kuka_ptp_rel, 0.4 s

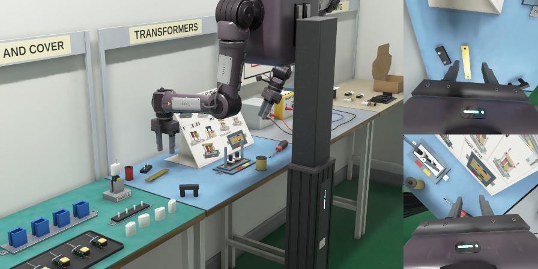R joints -38 97 -25 120 -8 -7 53, 287 -312 162, 27 33 -91, 77 -63 0, 40. L joints 2 2 -1 86 -51 -87 -38, 434 172 105, 0 0 -100, -100 1 0, 53. Torso joints 946. Base. Camera -913 1665 774, 59 -75 -29, -79 -61 -1

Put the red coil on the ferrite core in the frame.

R: PTP_REL {A1 -0.03, A2 0.09, A3 -0.11, A4 -0.02, A5 0.18, A6 0.08, A7 -0.01}
L: PTP_REL {A1 10.21, A2 6.00, A3 5.41, A4 -14.63, A5 -0.48, A6 5.87, A7 -6.94}
